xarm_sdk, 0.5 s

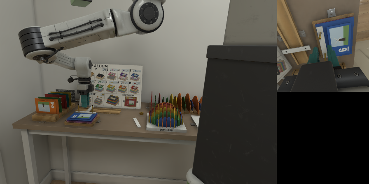R 712 131 55, 0 0 -100, -83 56 0, 26. Base. Camera -217 330 372, 84 -49 -25, -49 -87 4
arm.set_servo_cartesian([711.7, 131.5, 54.7, -179.8, 0.1, -124.0])
arm.set_gripper_position(236)
base.move(0.0, 0.0, 0.0)

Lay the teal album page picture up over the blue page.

arm.set_servo_cartesian([711.8, 131.9, 77.2, -179.9, 0.0, -123.9])
